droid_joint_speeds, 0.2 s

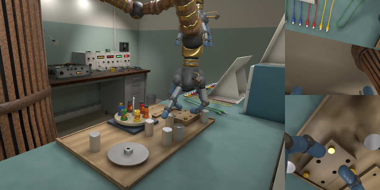R joints 24 84 -126 85 86 -54 -76, 685 -105 71, -1 0 -100, -77 64 0, 38, tips 0 -29 163, 145 0 158, 0 29 163, -146 0 158. L joints 45 72 -74 84 69 -103 145, 778 327 337, 0 0 -100, 37 -93 0, 195, tips 0 110 179, 110 0 179, 0 -110 179, -110 0 179. Torso joints 566. Camera 548 -838 330, -5 96 -26, 100 6 3

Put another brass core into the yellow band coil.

[-0.01, -0.02, 0.01, -0.04, 0.01, 0.00, -0.02, 0.81, 0.000, 0.000, 0.000, 0.000, 0.000, 0.000, 0.000, 0.000, 0.000, 0.000, 0.000, 0.000, 0.00, 0.00, 0.00, -0.01, 0.00, 0.00, 0.00, 0.00, 0.000, 0.000, 0.000, 0.000, 0.000, 0.000, 0.000, 0.000, 0.000, 0.000, 0.000, 0.000, 0.000]
